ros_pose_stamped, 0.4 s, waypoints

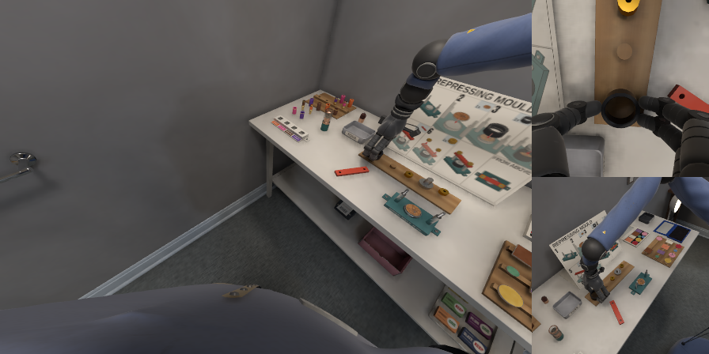R 793 -281 26, 0 0 -100, -80 60 0, 55, tips 0 -40 168, 15 37 164, -15 37 165. Base. Camera 130 15 546, 61 17 -77, 27 -96 -1
pose: {position: {x: 0.7925, y: -0.2809, z: 0.0260}, orientation: {x: -0.447, y: 0.895, z: -0.001, w: 0.001}}
gripper: {position: 0.0547}
thumb: {thumb_x: 0.0000, thumb_y: -0.0404, thumb_z: 0.1679}
index: {index_x: 0.0152, index_y: 0.0367, index_z: 0.1643}
middle: {middle_x: -0.0152, middle_y: 0.0370, middle_z: 0.1648}
base: {forward: 0.0000, left: 0.0000, turn_left: 0.000}

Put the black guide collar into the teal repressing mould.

pose: {position: {x: 0.7915, y: -0.2808, z: 0.0705}, orientation: {x: -0.447, y: 0.895, z: -0.001, w: 0.001}}
gripper: {position: 0.0365}
thumb: {thumb_x: 0.0000, thumb_y: -0.0339, thumb_z: 0.1638}
index: {index_x: 0.0152, index_y: 0.0306, index_z: 0.1608}
middle: {middle_x: -0.0152, middle_y: 0.0310, middle_z: 0.1608}
